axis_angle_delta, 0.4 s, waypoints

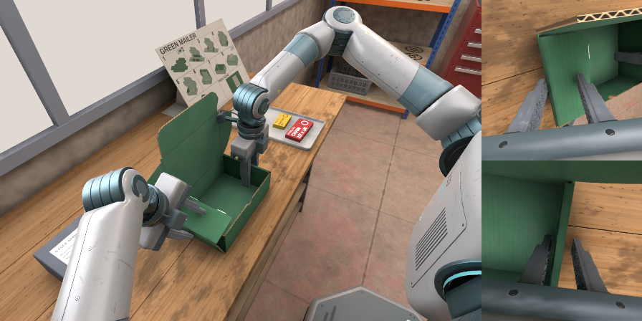R 560 -66 15, 0 0 -100, -2 -100 0, 33. L 575 181 83, -1 -51 -86, -2 -86 51, 49. Base. Camera 294 458 606, 37 -65 -66, -87 -49 0

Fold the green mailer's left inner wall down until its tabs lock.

right position: 0.1 0.0 -0.6; rotation: -0.56 0.14 0.82 0.6; gripper: 3.4
left position: 0.0 -2.3 -0.5; rotation: 1.00 -0.02 0.00 8.1; gripper: 4.8
base: 0.0 0.0 0.0
